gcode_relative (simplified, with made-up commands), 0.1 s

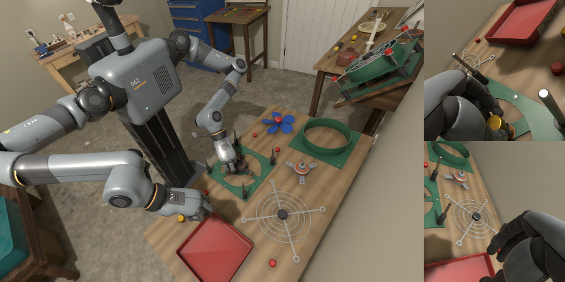R 517 -280 210, 1 0 -100, 80 60 0, 31, tips 17 23 123, 26 70 124, 6 71 124, -13 40 67. L 432 -29 49, 0 0 -100, -85 52 0, 16, tips 17 -31 123, 25 -63 125, 6 -64 124, -14 -43 56. Base. Camera 773 -376 731, -51 47 -72, 80 57 -20

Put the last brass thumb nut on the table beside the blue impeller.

T1 G91 G1 X0.0 Y0.0 Z0.0 A0.0 B0.0 C0.0 S30.4
T2 G91 G1 X0.3 Y0.1 Z-0.1 A0.0 B0.0 C11.0 S0.8
T2 M100 (thumb) -0.2 1.5 0.5
